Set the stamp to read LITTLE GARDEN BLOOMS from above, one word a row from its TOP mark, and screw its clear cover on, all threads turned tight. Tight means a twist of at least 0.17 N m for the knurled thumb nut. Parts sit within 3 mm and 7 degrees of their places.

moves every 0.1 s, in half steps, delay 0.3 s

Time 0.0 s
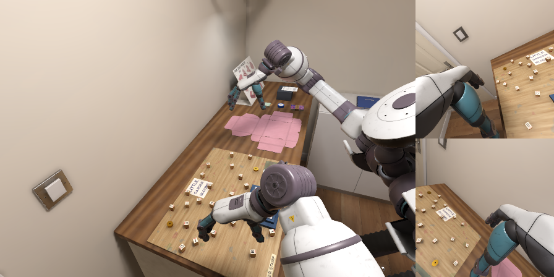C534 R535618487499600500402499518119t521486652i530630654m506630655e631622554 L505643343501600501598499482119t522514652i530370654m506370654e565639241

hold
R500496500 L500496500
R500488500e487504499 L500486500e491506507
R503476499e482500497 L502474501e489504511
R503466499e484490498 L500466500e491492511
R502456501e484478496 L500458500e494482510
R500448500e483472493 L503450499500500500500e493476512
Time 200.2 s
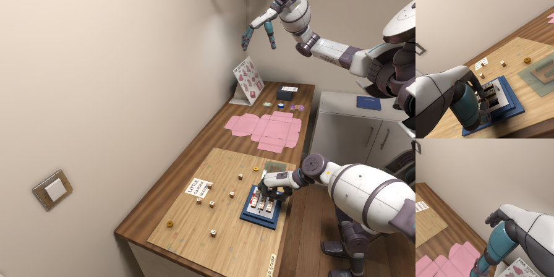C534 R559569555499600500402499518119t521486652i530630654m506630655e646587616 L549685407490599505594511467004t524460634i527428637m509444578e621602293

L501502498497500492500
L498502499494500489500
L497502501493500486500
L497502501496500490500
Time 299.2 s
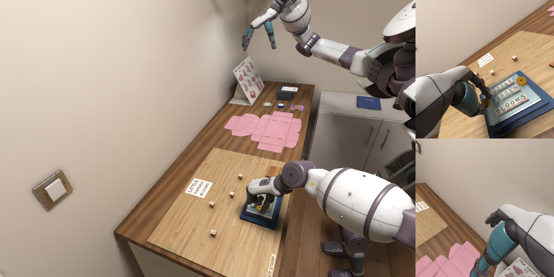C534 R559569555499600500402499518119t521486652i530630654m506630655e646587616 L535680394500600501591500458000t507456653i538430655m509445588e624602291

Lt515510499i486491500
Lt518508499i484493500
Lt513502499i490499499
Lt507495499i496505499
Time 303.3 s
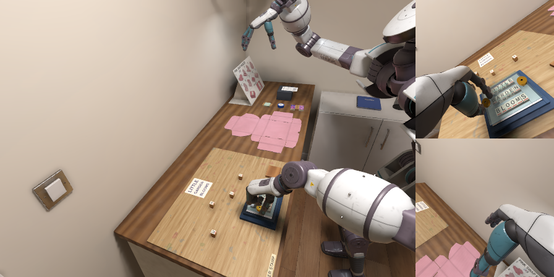C534 R559569555499600500402499518119t521486652i530630654m506630655e646587616 L535680394500600501591500458000t504456653i541428655m509445588e624602291

Lt511501499i491500499
Lt506494499i497506499
Lt502489498i501511498
Lt499490499i501511499
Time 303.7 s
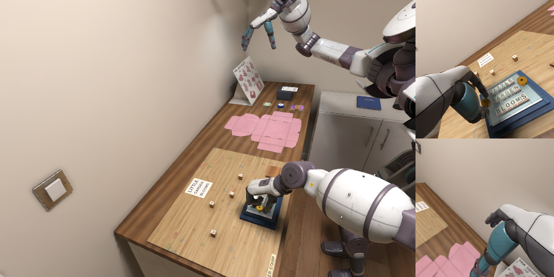C534 R559569555499600500402499518119t521486652i530630654m506630655e646587616 L535680394500600501591500458014t520466653i525418655m509445588e624602291

Li501510498
Lt497492498i503509498
Lt496491498i505510497
Lt495490498i506510497
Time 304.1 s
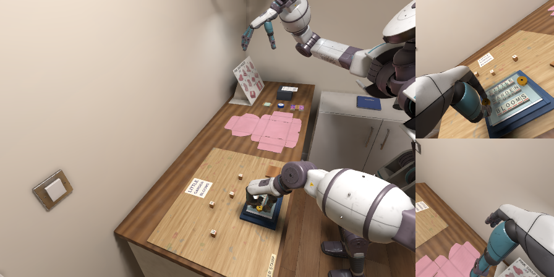C534 R559569555499600500402499518119t521486652i530630654m506630655e646587616 L535680394500600501591500458008t523462653i524422655m509445588e624602291

Lt495489498i506511497
Lt495487498i505511497
Lt496487499i504512498
Lt498487499i502512498
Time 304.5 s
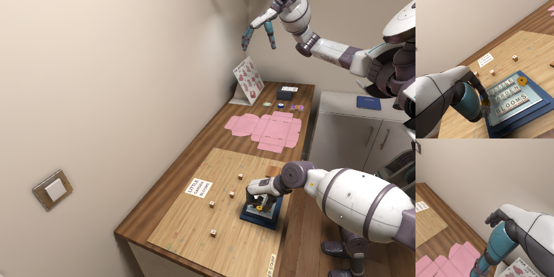C534 R559569555499600500402499518119t521486652i530630654m506630655e646587616 L535680394500600501591500458006t517461653i529424655m509445588e624602291

Lt496496500i504503500
Lt496499500i504500500
Lt495501500i504498500
Lt498503500i501496500
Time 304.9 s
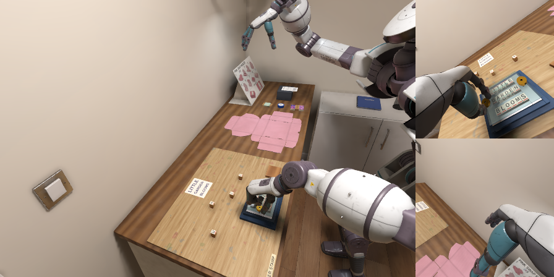C534 R559569555499600500402499518119t521486652i530630654m506630655e646587616 L535680394500600501591500458000t508456653i537430655m509445588e624602291

Lt505508500i495492500
Lt514510500i488490500
Lt518509500i484492500
Lt514504499i488497500
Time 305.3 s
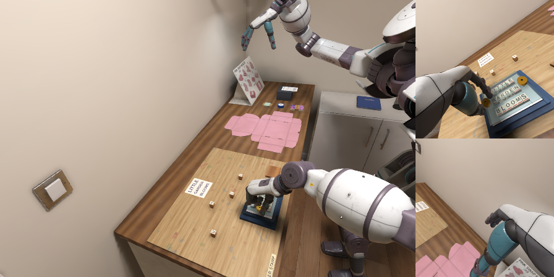C534 R559569555499600500402499518119t521486652i530630654m506630655e646587616 L535680394500600501591500458001t504457653i540427655m509445588e624602291

Lt507497499i494504499
Lt502491498i499510498
Lt501488498i501511498
Lt498491498i501509498
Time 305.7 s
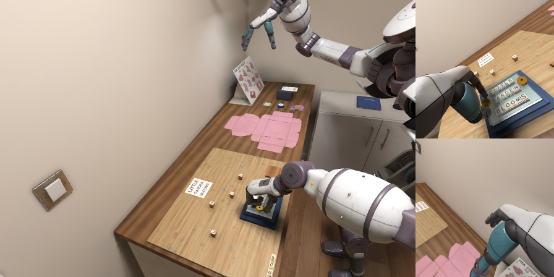C534 R559569555499600500402499518119t521486652i530630654m506630655e646587616 L535680394500600501591500458014t522466653i524419655m509445588e624602291

Li502509498
Lt496491498i504509498
Lt495490499i506510498
Lt494489498i506511497
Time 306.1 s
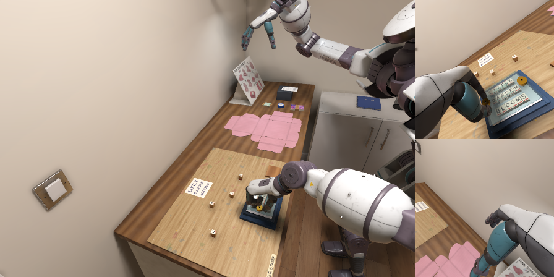C534 R559569555499600500402499518119t521486652i530630654m506630655e646587616 L535680394500600501591500458008t522462653i524423655m509445588e624602291

Lt494487498i506511497
Lt495486498i504512497
L498502499t497486499i503512498
Li501511498
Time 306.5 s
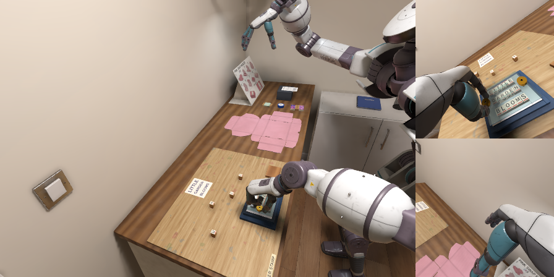C534 R559569555499600500402499518119t521486652i530630654m506630655e646587616 L535680394500600501591500458005t514460653i532425655m509445588e624602291

Lt496497500i504502500
Lt495500499i505498500
Lt496502499i503496500
Lt502506499i498493500
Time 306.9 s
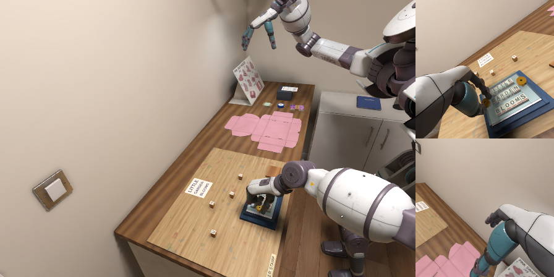C534 R559569555499600500402499518119t521486652i530630654m506630655e646587616 L535680394500600501591500458000t507456653i538430655m509445588e624602291

Lt510509500i490491500
Lt517509500i485491500
Lt516506500i486495500
Lt510500500i492501500
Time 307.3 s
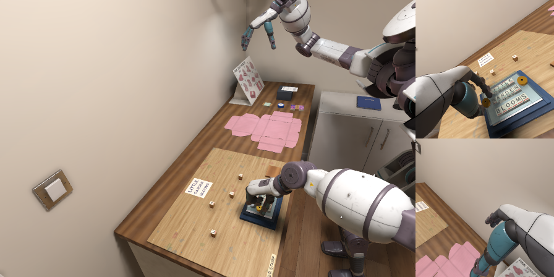C534 R559569555499600500402499518119t521486652i530630654m506630655e646587616 L535680394500600501591500458006t508460653i537424655m509445588e624602291

Lt504493499i497507499
Lt501489498i500511498
Lt498490498i501510498
hold
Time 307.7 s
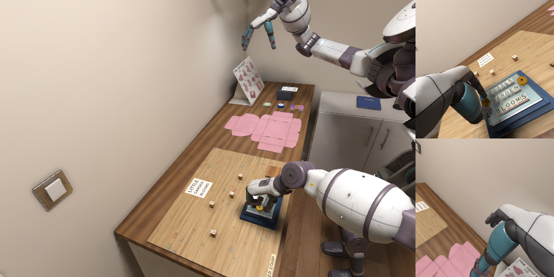C534 R559569555499600500402499518119t521486652i530630654m506630655e646587616 L535680394500600501591500458010t523464653i524421655m509445588e624602291

Lt496491498i503509498
Lt496491498i505510497
Lt494490498i506511497
Lt494488498i506511497
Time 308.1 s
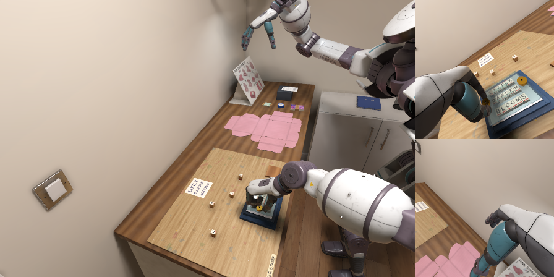C534 R559569555499600500402499518119t521486652i530630654m506630655e646587616 L535680394500600501591500458008t521462653i524423655m509445588e624602291

Lt495487499i505512498
Lt497487499i504512498
Lt499487499i502512498
Lt496496500i504503500
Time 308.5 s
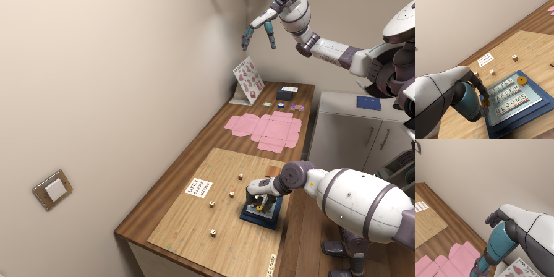C534 R559569555499600500402499518119t521486652i530630654m506630655e646587616 L535680394500600501591500458003t512459653i533426655m509445588e624602291

Lt495499500i504499500
Lt495501499i504497499
Lt500504499i501495499
Lt507509500i494491500
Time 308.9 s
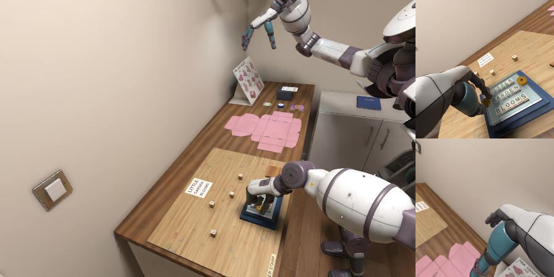C534 R559569555499600500402499518119t521486652i530630654m506630655e646587616 L535680394500600501591500458000t506455653i539430655m509445588e624602291

Lt515510500i486491500
Lt517508500i484493500
Lt512502500i489499500
Lt507496499i496505500
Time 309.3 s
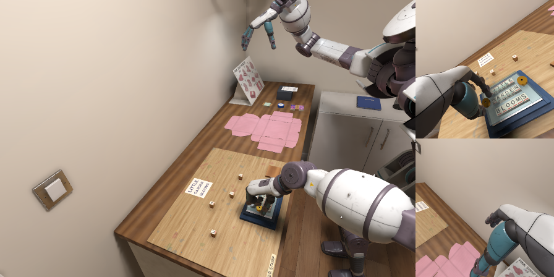C534 R559569555499600500402499518119t521486652i530630654m506630655e646587616 L535680394500600501591500458009t511462653i534421655m509445588e624602291

Lt502490499i500510499
Lt501489498i501511498
Lt498491498
Lt497491498i502509498
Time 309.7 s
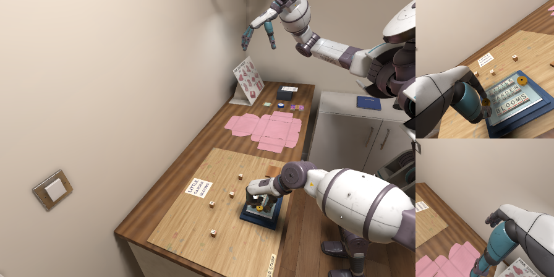C534 R559569555499600500402499518119t521486652i530630654m506630655e646587616 L535680394500600501591500458009t523463653i524422655m509445588e624602291

Lt496491498i504509498
Lt495490498i506510497
Lt494489498i506511497
Lt494487498i506512497
Lt495486498i504512497
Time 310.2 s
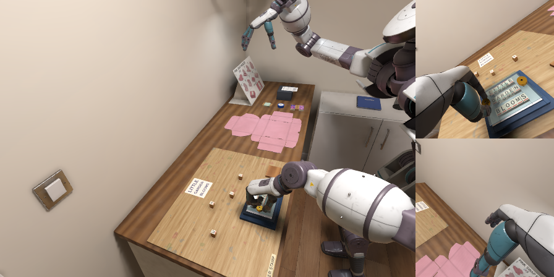C534 R559569555499600500402499518119t521486652i530630654m506630655e646587616 L535680394500600501591500458007t520462653i526423655m509445588e624602291

Lt498486499i503512498
Lt500487499i501511498
Lt496498500i504501500
Lt494501499i504498500
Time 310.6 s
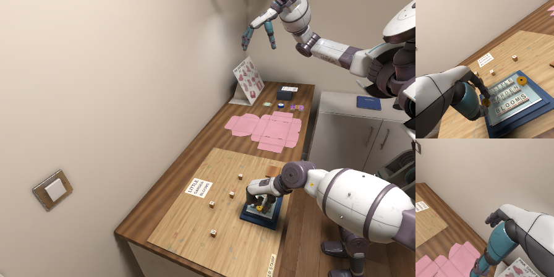C534 R559569555499600500402499518119t521486652i530630654m506630655e646587616 L535680394500600501591500458001t510458653i535428654m509445588e624602291

Lt496503499i502496500
Lt503507500i496492500
Lt512509500i489490500
Lt517509500i484491500
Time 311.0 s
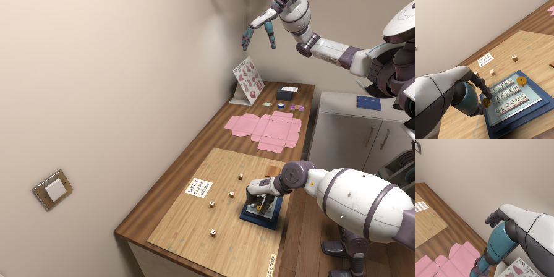C534 R559569555499600500402499518119t521486652i530630654m506630655e646587616 L535680394500600501591500458000t504456653i540429655m509445588e624602291

Lt515504500i487496500
Lt509498499i493503499
Lt504492499i499508499
Lt501489498i501511498
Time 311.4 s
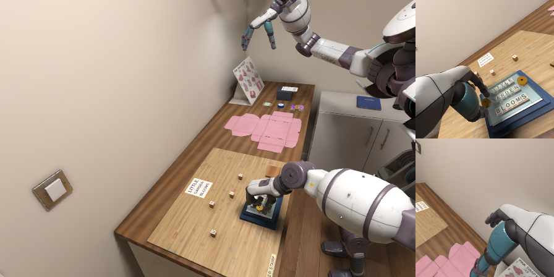C534 R559569555499600500402499518119t521486652i530630654m506630655e646587616 L535680394500600501591500458013t517465653i527419655m509445588e624602291

Lt499491498i502510498
Lt498492498
Lt496491498i503509498
Lt495491498i504510498
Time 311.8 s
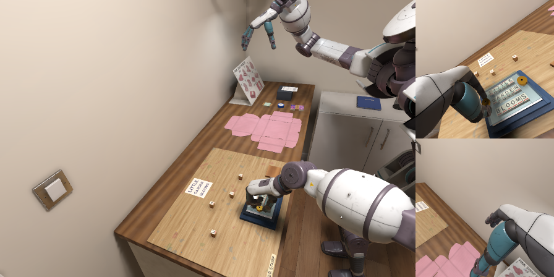C534 R559569555499600500402499518119t521486652i530630654m506630655e646587616 L535680394500600501591500458008t523462653i523422654m509445588e624602291

Lt494489499i506511498
Lt495488499i507511498
Lt496487498i506512497
Lt497487498i503512497
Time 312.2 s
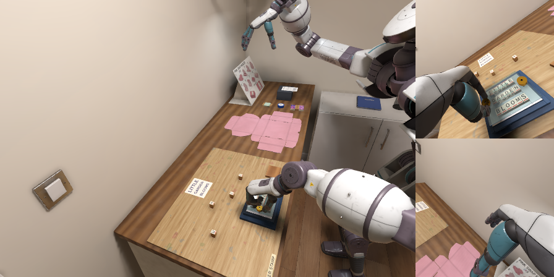C534 R559569555499600500402499518119t521486652i530630654m506630655e646587616 L535680394500600501591500458007t518461653i527423655m509445588e624602291

Lt499487498i501511497
Lt496497500i503502500
Lt495500500i505499500
Lt496502500i504497500
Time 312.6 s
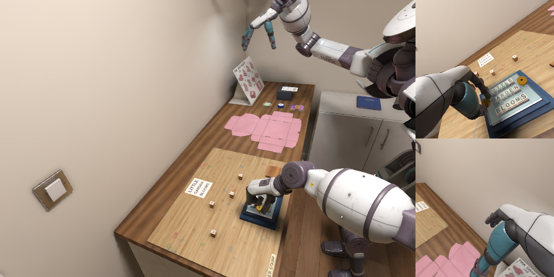C534 R559569555499600500402499518119t521486652i530630654m506630655e646587616 L535680394500600501591500458000t509457653i536429655m509445588e624602291

L500502500t501505500i500494500
Lt509509500i492491500
Lt516510500i485490500
Lt516507500i484493500
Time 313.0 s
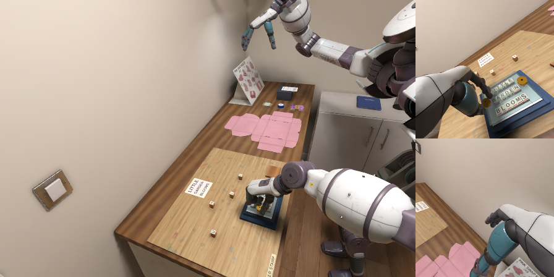C534 R559569555499600500402499518119t521486652i530630654m506630655e646587616 L535680394500600501591500458000t504456653i541429654m509445588e624602291

Lt511501500i490500500
Lt506494499i497507499
Lt502489498i500511499
Lt499490498i501511498
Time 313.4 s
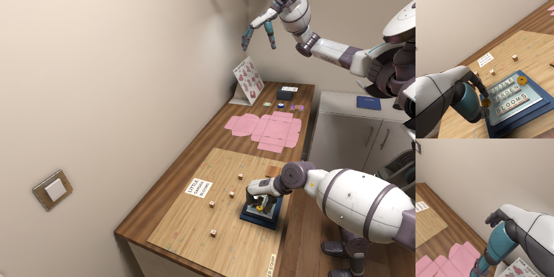C534 R559569555499600500402499518119t521486652i530630654m506630655e646587616 L535680394500600501591500458014t520466653i525418654m509445588e624602291

hold
hold
Lt499491498i502508498
Lt498491498
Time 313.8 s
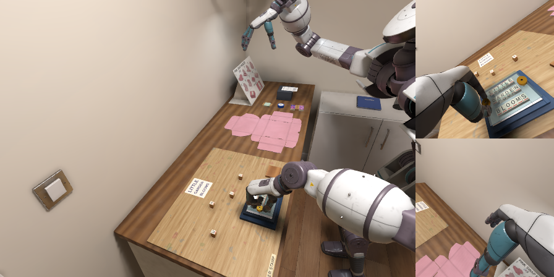C534 R559569555499600500402499518119t521486652i530630654m506630655e646587616 L535680394500600501591500458008t522462653i524423655m509445588e624602291

Li503509498
Lt497491498i503509498
Li503509498
Lt498491498i503509497
Lt498499500i502500500
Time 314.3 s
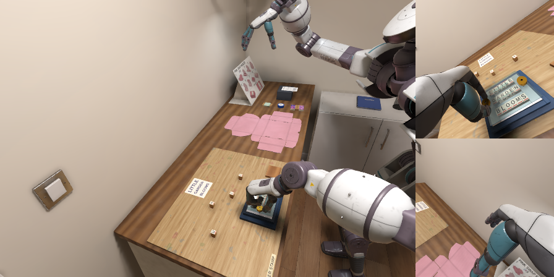C534 R559569555499600500402499518119t521486652i530630654m506630655e646587616 L535680394500600501591500458008t520462653i526423655m509445588e624602291

Lt498502500i502497500
Lt498504500i502495500
Li500496500
Lt502503500i498497500
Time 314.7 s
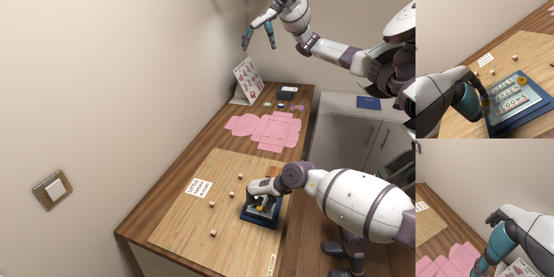C534 R559569555499600500402499518119t521486652i530630654m506630655e646587616 L535680394500600501591500458009t518463653i528423655m509445588e624602291

Lt505502500i495498500
Lt506501500i494498500
Lt505499500i496500500
Lt503495499i499504499
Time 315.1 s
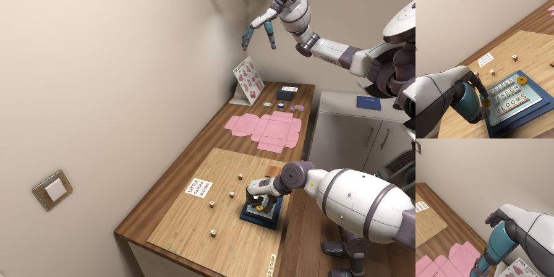C534 R559569555499600500402499518119t521486652i530630654m506630655e646587616 L535680394500600501591500458014t518466653i527419655m509445588e624602291

Lt502490498i501509499
Lt501488498i502512498
Lt498491498
hold
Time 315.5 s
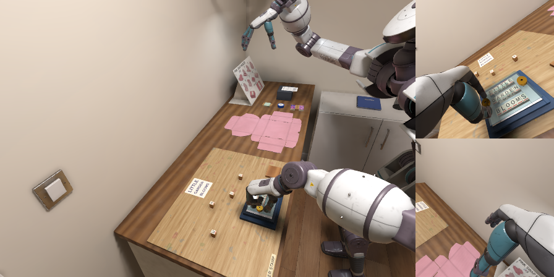C534 R559569555499600500402499518119t521486652i530630654m506630655e646587616 L535680394500600501591500458010t523463653i524421654m509445588e624602291

hold
hold
Lt498491498
hold
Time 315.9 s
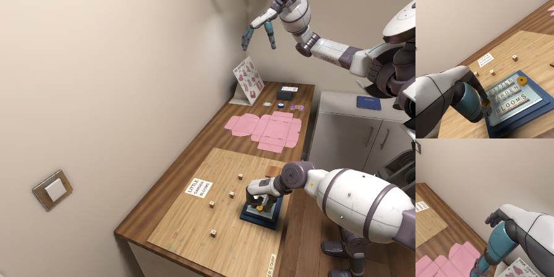C534 R559569555499600500402499518119t521486652i530630654m506630655e646587616 L535680394500600501591500458008t522463653i524422655m509445588e624602291

Lt498491498i502509498
Lt498491498
hold
Lt499501500i500499500
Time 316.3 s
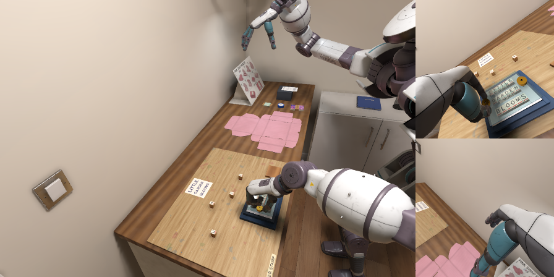C534 R559569555499600500402499518119t521486652i530630654m506630655e646587616 L535680394500600501591500458008t521462653i524422655m509445588e624602291

Lt499504500i500496500
hold
Lt501503500
Lt502502500i498498500
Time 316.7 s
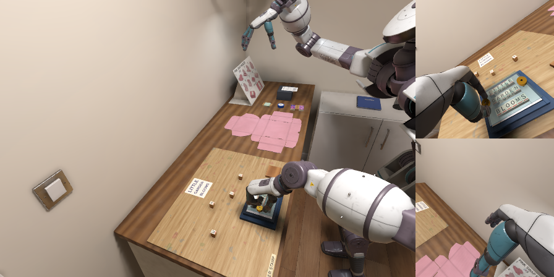C534 R559569555499600500402499518119t521486652i530630654m506630655e646587616 L535680394500600501591500458011t520464653i525421655m509445588e624602291

Lt503501500
Lt503499500i498499500
Lt502496499i499502499
Lt501492499i500507499
Lt500489498i501511498
Lt499490499i502510499
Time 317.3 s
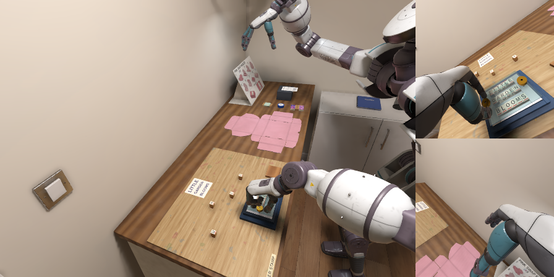C534 R559569555499600500402499518119t521486652i530630654m506630655e646587616 L535680394500600501591500458014t523467653i523419655m509445588e624602291

hold
Lt498492498
hold
hold
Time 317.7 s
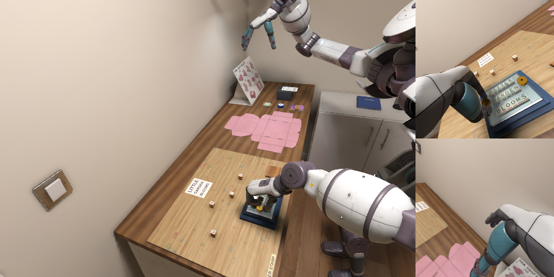C534 R559569555499600500402499518119t521486652i530630654m506630655e646587616 L535680394500600501591500458008t523462653i524423655m509445588e624602291

Li501509497
hold
hold
hold
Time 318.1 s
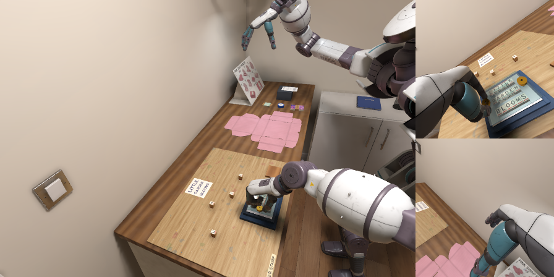C534 R559569555499600500402499518119t521486652i530630654m506630655e646587616 L535680394500600501591500458008t521462653i524423655m509445588e624602291

Lt502492498i501507498
Lt501497499i500502499
Lt500503500i500497500
Lt500505500i500495500
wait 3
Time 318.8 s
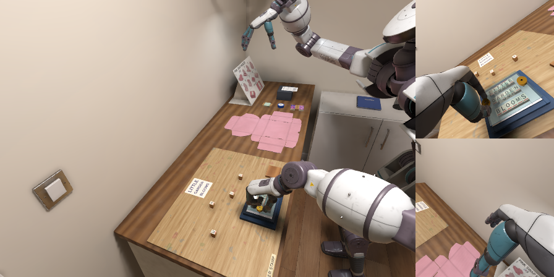C534 R559569555499600500402499518119t521486652i530630654m506630655e646587616 L535680394500600501591500458010t521464653i524421654m509445588e624602291

hold
Lm500500501
Li499499500m500501504
Lm500501505
Lt500502500i498496500
Lt500504500i498494500
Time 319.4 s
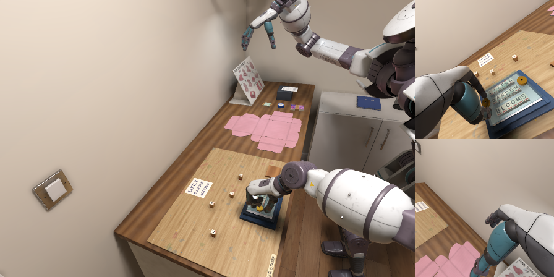C534 R559569555499600500402499518119t521486652i530630654m506630655e646587616 L535680394500600501591500458015t521467653i524418654m509445589e624602291

Li498493501
hold
Li499496500
L500500500
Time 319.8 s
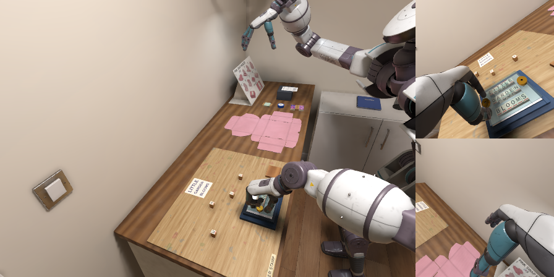C534 R559569555499600500402499518119t521486652i530630654m506630655e646587616 L535680394500600501591500458020t521470653i522414655m509446593e624602291

L500498500i499499500
L500486500i500501500
L502472505i500503500
L517470537e482492508
L536476575
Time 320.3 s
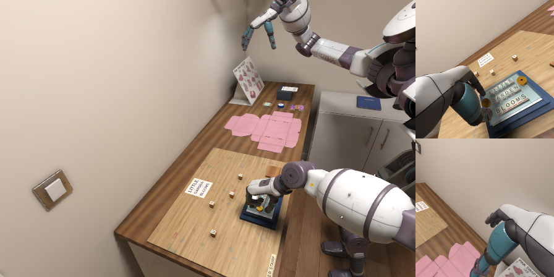C534 R559569555499600500402499518119t521486652i530630654m506630655e646587616 L535680394500600501591500458022t521471653i522410655m509446593e625602291

L546486599i500501500
L548498604
L538504582500498500500
L524506553e457506526
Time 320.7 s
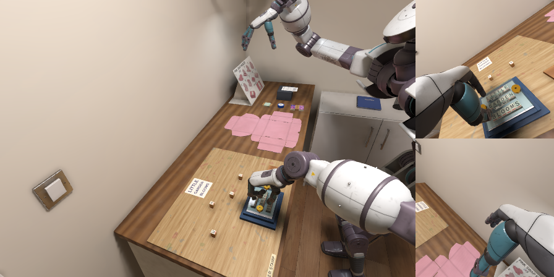C534 R559569554499600500402499518119t521486652i530630654m506630655e646587616 L540674404500600501591500458021t521471653i522412655m509446593e617602295

L514506525501500498500e477500514
hold
hold
hold
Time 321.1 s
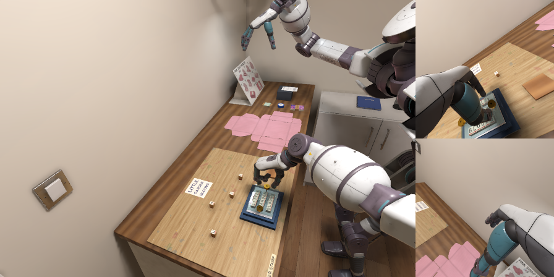C534 R559569555499600500402499518119t521486652i530630654m506630655e646587616 L547675420501600501591500459021t521471653i522413655m509446593e607604301

L500514500i500502500
L500526500
L498524499t501497500i501505499m500500499
L500516500t500500501i500501500m500499500
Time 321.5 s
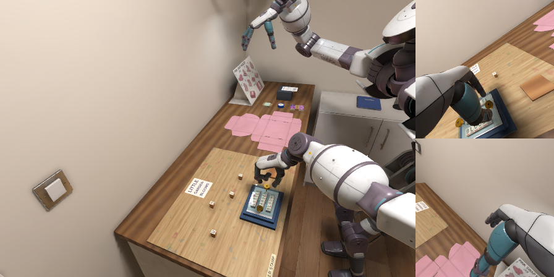C534 R559569555499600500402499518119t521486652i530630654m506630655e646587616 L548675420501600501591499459021t521471653i522413655m509446593e607605301

L500508500t500501500i500501500
Lt500498500i500503500m500500499
Lt500499500i500499500m500500501
Li500499500
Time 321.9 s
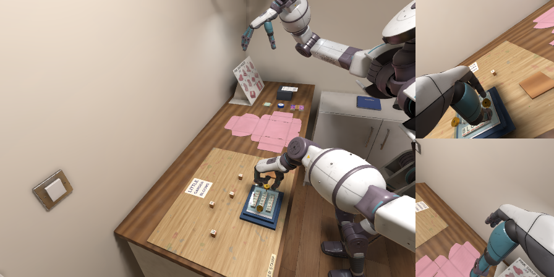C534 R559569555499600500402499518119t521486652i530630654m506630655e646587616 L548680420501600501591499458019t522470653i523416655m509446592e607606301

Li500501500
Lt500496500i501504500
Lt500495500i500504500
Lt500495500i500504500
Lt500496500i500504500
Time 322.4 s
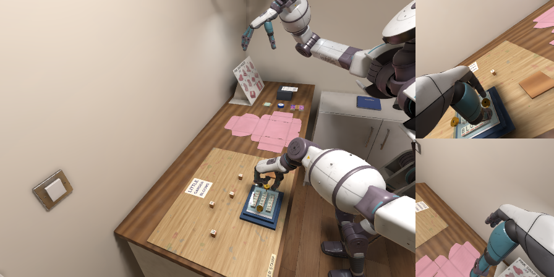C534 R559569555499600500402499518119t521486652i530630654m506630655e646587616 L548680420501600501591499458018t522469653i523416655m509445593e607606301

Lt500496500i501504500
Lt500496500i501504500
Lt499500500i500501500
Lt500497499i500504499m500500498
